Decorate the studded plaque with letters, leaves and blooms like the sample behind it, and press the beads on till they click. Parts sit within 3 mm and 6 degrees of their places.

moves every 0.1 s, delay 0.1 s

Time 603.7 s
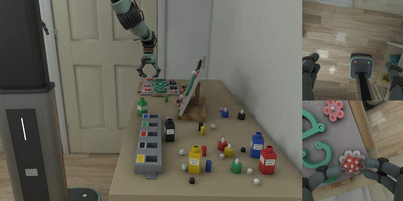C519 R497597624502600500407502538040t500471630i512527631m488528631e477508552 L325534654500600500600500505126t500575645i512426647m488426647e326501579

R483490482500527500500
R475489472500534501500
R470487465501538501500
R467485460501541501500
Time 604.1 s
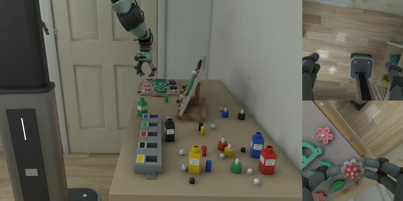C519 R491593618502600499426502568040t500471630i512527631m488528631e478509543 L325534654500600499600500505126t500575645i512426647m488426647e326501579

R466484457501542501500
R466482455500541501500
R466481453500541501500
R467480454500541501500
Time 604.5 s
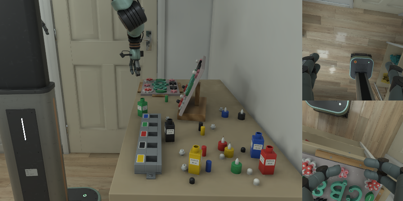C519 R477587600501600500476500597040t500471630i512527631m488528631e481507523 L325534654500600500600500505126t500575645i512426647m488426647e326501579

R470480456500539501500
R477483465500534501500
R483488474500528500500
R490493485500520500500
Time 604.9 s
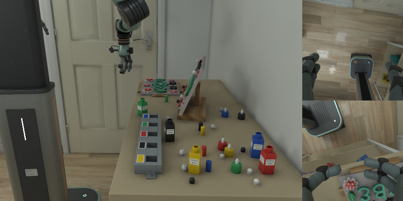C519 R465579583500600500529500596040t500471630i512527631m488528631e484501508 L325534654500600500600500505126t500575645i512426647m488426647e326501579

R495496493500512500500
hold
hold
hold
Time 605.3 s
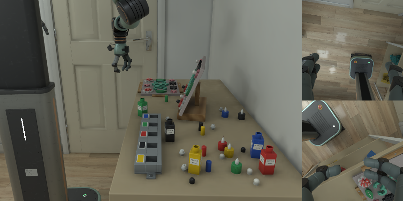C519 R463577579501600500548499588040t500471630i512527631m488528631e483500504 L325534654500600500600500505126t500575645i512426647m488426647e326501579

hold
B499499498
B497497490
B493493480
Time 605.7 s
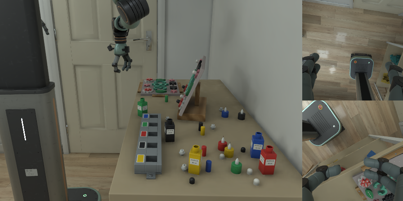C519 R463577579501600500548500588040t500471630i512527631m488528631e484500504 L326534654500600500600500505126t500575645i512426647m488426647e326501579

B489490468
B485486457
B481483447
B478480440
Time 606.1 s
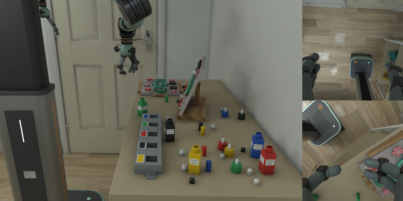C519 R474577565501600500556500583040t500471630i512527631m488528631e487500491 L345534655500600499600500495126t500575645i512426647m488426647e336501579

B475479432
B473477425
B471476420
B470475418
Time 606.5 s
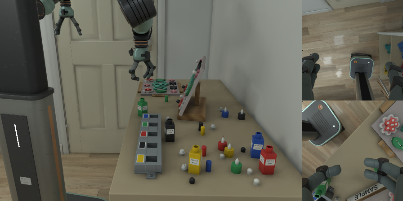C519 R492577535501600500572500570040t500471630i512527631m488528631e490500462 L383534648500600499597500475126t500575645i512426647m488426647e358501577

B469474416
B470474416
B471475419
B471476421
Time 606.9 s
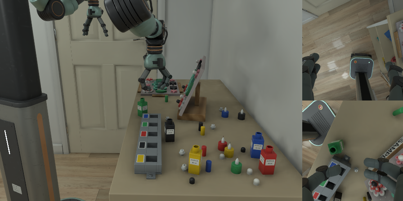C519 R505577495500600500586500551040t500471630i512527631m488528631e485500425 L426534630499600500588500453126t500575645i512426647m488426647e385501567

B473477425
B475479432
B479482441
B481484448
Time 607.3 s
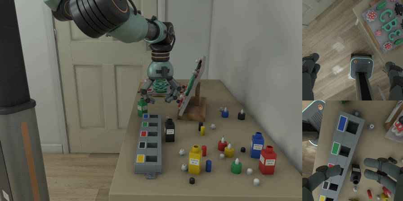C519 R508577458500600500595500531040t500471630i512527631m488528631e473500393 L459534607499600500576500435126t500575645i512426647m488426647e406501554

B486487458
B489489468
B493493478
B496497489
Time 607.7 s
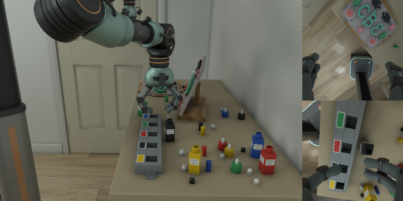C519 R506577438500600500598500520040t500471630i512527631m488528631e463500376 L475534592499600500568500427126t500575645i512426647m488426647e417501544

hold
hold
hold
hold
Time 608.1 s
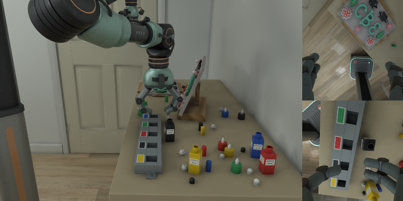C519 R506577437501600500598500519040t500471630i512527631m488528631e461500373 L476534591500600500567500426126t500575645i512426647m488426647e419501542

hold
R500500498500503500500t500505500i500497500m500497500
R502500498500507500500t500507500i500494500m500495500
R509502496500514500500m500495500
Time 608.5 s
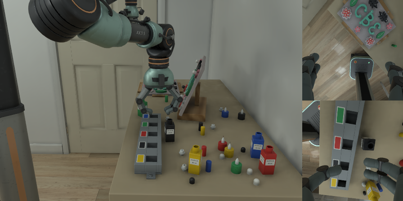C519 R506577436500600500599500517036t500473630i512526631m488526631e461500373 L476534590500600500567500426126t500575645i512426647m488426647e419501542

R518506494500521500500i500494500m500495500
R530511490500529500500i500494500m500495500
R540515486501534500500t500501500m500495500
R548518482501538499500t500502500
